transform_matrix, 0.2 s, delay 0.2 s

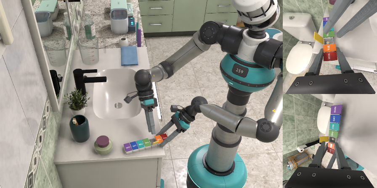R 445 -179 944, 30 48 -83, -43 -70 -57, 32. L 423 -143 892, 61 -36 -70, -52 -85 -1, 41. Camera 1097 319 1868, -57 -49 -66, -65 76 0
right matrix: 0.852 -0.430 0.298 0.445 -0.523 -0.704 0.480 -0.179 0.004 -0.565 -0.825 0.944; gripper: 0.032
left matrix: 0.594 -0.524 0.610 0.423 -0.377 -0.852 -0.364 -0.143 0.710 -0.014 -0.704 0.892; gripper: 0.041

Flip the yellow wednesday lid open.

right matrix: 0.857 -0.492 0.153 0.446 -0.515 -0.818 0.254 -0.178 0.000 -0.297 -0.955 0.938; gripper: 0.027
left matrix: 0.607 -0.524 0.598 0.423 -0.382 -0.852 -0.359 -0.142 0.697 -0.011 -0.717 0.887; gripper: 0.031
